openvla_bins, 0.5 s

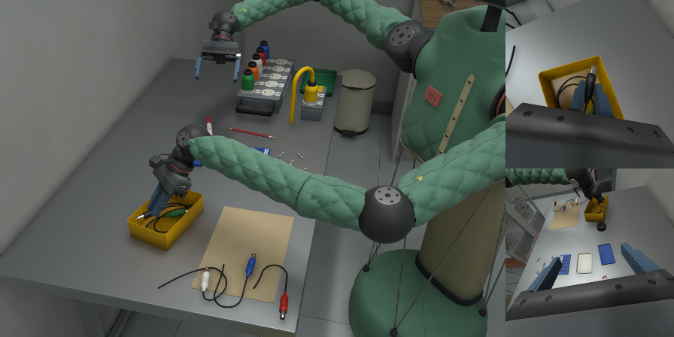R -114 -290 1552, -10 92 -39, -99 -9 5, 110. L -255 104 1271, -52 83 22, -52 -51 68, 17. Camera 907, 1 -81 -59

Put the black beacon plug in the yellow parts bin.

128 128 128 128 128 128 255 136 150 147 134 144 122 1
